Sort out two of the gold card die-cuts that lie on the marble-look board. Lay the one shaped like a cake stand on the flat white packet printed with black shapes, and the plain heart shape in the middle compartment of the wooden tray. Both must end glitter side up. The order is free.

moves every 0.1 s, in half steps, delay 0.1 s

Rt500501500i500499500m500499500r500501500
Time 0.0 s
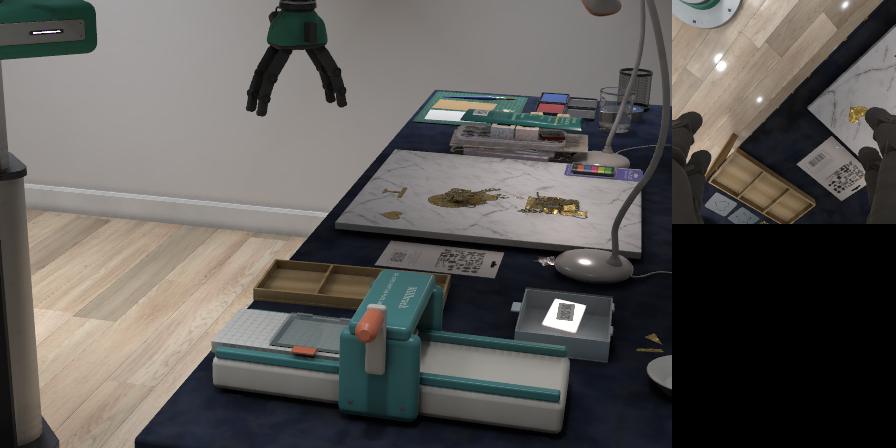C519 R484602700500600500586500550126t518426647i518574647m482574647r482426647e459540705

R507500511500506500500t500509500i500491500m500491500r500509500
R518500525500514498500t500506502i500495502m500495502r500505502
R531500540502522496500t500512503i500482504m500482504r500518504
R538500553502528496500t500502499i500497499m500497499r500503499
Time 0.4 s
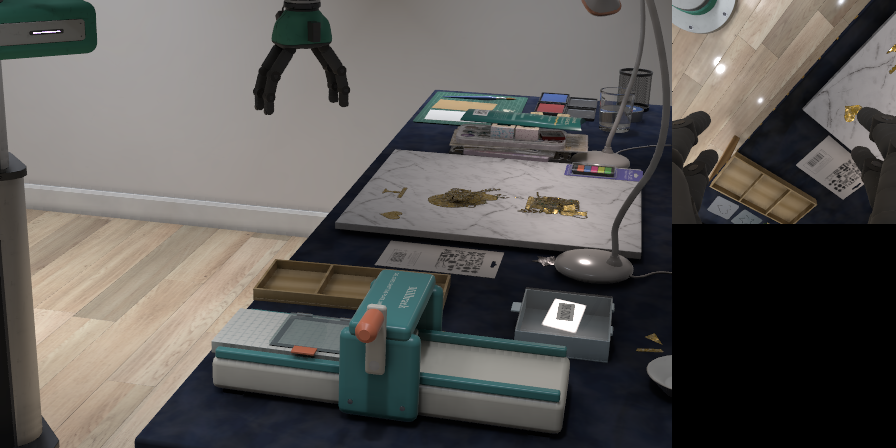C519 R486602703501600500590499544119t518433648i518568648m482568648r482432648e461540707

R544500561502532496500t500499498i500501498m500501498r500499498
R548500564502532496500t500498498i500504497m500504497r500496497
R548500562500532496500i500499500m500499500r500501500
R550500562500534496500t500512502i500482502m500482502r500518502
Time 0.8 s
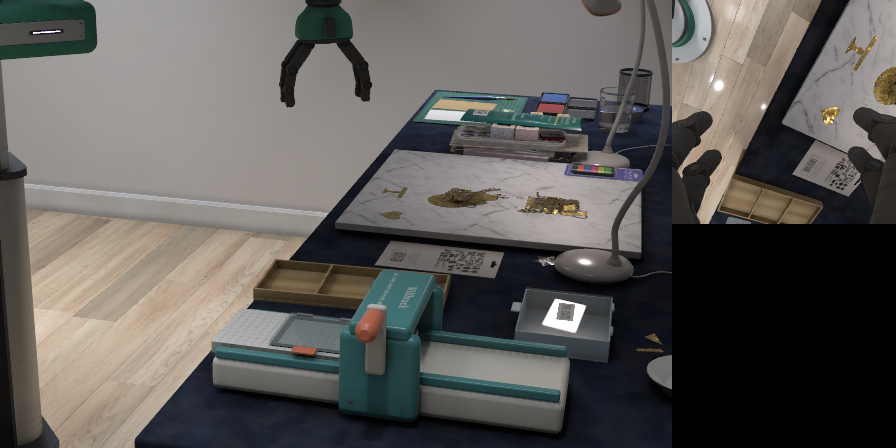C519 R497602717504600501598496521113t518435647i518564647m482564647r482436647e468540717

R550500562502534494500t500502500i500500499m500500499r500500499
R552500562502532494500t500508501i500492501m500492501r500508501
R552500564500532496500t500495498i500509498m500509498r500491498
R554500564500532496500t500496499i500506499m500506499r500494499
